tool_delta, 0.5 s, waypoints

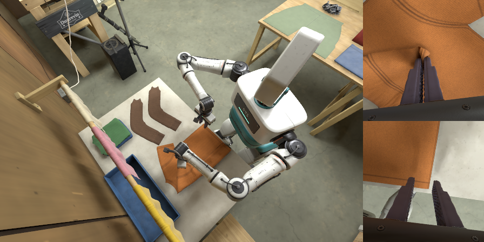R 99 1095 485, 0 100 0, -65 0 76, 33. L -33 1134 252, 0 100 0, 6 0 100, 4. Base. Camera 1152, -3 91 42, 100 4 0

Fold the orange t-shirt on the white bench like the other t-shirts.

R500500500 L499498500500500500497 B500500500
